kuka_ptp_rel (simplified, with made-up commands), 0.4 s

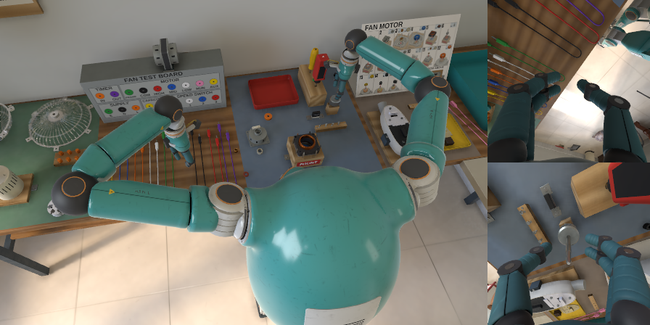R joints 92 58 -69 73 91 -90 54, 588 -269 133, 1 1 -100, 94 -33 0, 50, tips 0 -35 146, 12 33 147, -12 33 147. L joints 87 110 -64 134 -71 84 -104, 315 347 203, -2 0 -100, -87 -50 2, 25, tips 0 22 146, 12 -21 147, -12 -20 147. Torso joints 454. Base. Camera -254 233 1068, 52 -7 -85, -15 -99 -1

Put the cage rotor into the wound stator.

R: PTP_REL {A1 -3.31, A2 -1.15, A3 -0.41, A4 -0.13, A5 -1.90, A6 3.27, A7 0.05}
R: GRIP(43.9)
R: SET_thumb({thumb_x 0.0, thumb_y 5.9, thumb_z -0.8})
R: SET_index({index_x 0.0, index_y -3.8, index_z -1.0})
R: SET_middle({middle_x 0.0, middle_y -3.8, middle_z -1.0})
L: PTP_REL {A1 -0.01, A2 0.07, A3 -0.01, A4 0.02, A5 0.01, A6 -0.04, A7 -0.05}
